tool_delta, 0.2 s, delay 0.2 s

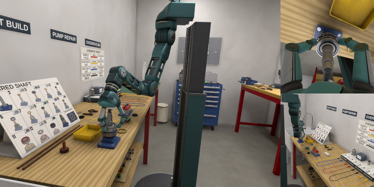R -130 292 722, 0 100 1, 39 0 92, 65, tips 0 -40 152, 36 21 152, -36 21 152. Base. Camera 381, 1 19 98, 100 -4 0

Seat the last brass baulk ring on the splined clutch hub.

R500500467500500500524t500487500i510506500m490506500 B500500500
